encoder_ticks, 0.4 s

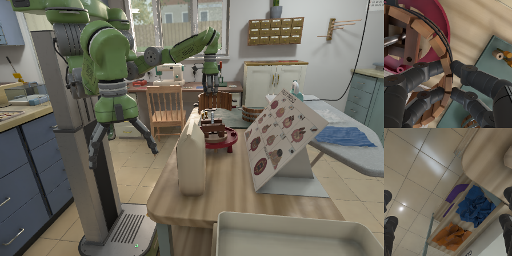R joints 48 3 86 28 109 160 28, 393 -548 216, 0 0 -100, 84 55 0, 126, tips 18 -74 147, 18 74 147, -18 74 147, -18 -74 147. L joints -16 23 80 8 57 -145 6, 581 52 239, 0 0 -100, -38 92 1, 4, tips 19 9 146, 18 -11 146, -18 -10 146, -18 9 146. Torso joints 812. Base. Camera 630 -988 462, -13 92 -37, 99 13 -3
2597,2085,3023,2369,3291,3869,2367,126,18,-74,147,18,74,147,-18,74,147,-18,-74,147,1864,2310,2962,2136,2700,402,2119,4,19,9,146,18,-11,146,-18,-10,146,-18,9,146,812,0,0,2048

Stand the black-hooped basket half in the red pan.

2597,2083,3026,2369,3290,3870,2366,126,18,-74,147,18,74,147,-18,74,147,-18,-74,147,1828,2274,2859,2239,2640,484,1973,0,19,-7,138,18,12,134,-18,14,134,-18,-15,133,812,0,0,2048
